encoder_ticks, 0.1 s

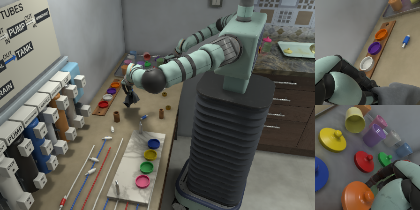R joints 38 61 -64 101 42 -58 83, 474 -279 900, 0 0 -100, 100 0 0, 33, tips 13 8 105, 13 70 105, 5 37 54. L joints 55 70 -73 107 64 -44 61, 480 239 987, -3 -9 -99, -95 30 0, 0, tips 14 -33 105, 22 -40 105, 5 -39 105. Torso joints 380. Base. Camera -149 1184 1727, 35 -73 -59, -90 -44 0
2478,2741,1319,3200,2523,1390,2996,33,13,8,105,13,70,105,5,37,54,2671,2847,1213,3266,2777,1543,2740,0,14,-33,105,22,-40,105,5,-39,105,380,0,0,2048

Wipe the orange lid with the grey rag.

2502,2724,1328,3247,2559,1305,3029,18,13,21,103,14,57,104,5,38,53,2665,2847,1215,3269,2766,1548,2744,0,16,-65,88,15,-26,98,3,-25,96,380,0,0,2048
